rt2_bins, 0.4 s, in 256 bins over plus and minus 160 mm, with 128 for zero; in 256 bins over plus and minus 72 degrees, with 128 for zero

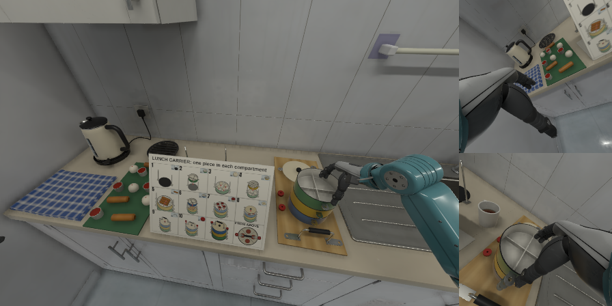R 408 -393 191, 6 18 -98, 95 -31 1, 94, tips 15 -8 124, 24 101 125, 6 101 125. L 308 482 241, 0 0 -100, -100 0 0, 96, tips 15 12 123, 21 -106 124, 4 -106 125. Base. Head -9 40. Camera 130 -14 625, 75 -12 -65, -16 -99 0

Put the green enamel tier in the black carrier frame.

0 126 122 127 129 128 127 5 128 128 128 128 128 128 128 128 128 128 128 128 128 128 128 0 128 128 128 128 128 128 128 128 128 128 128 128 128 128
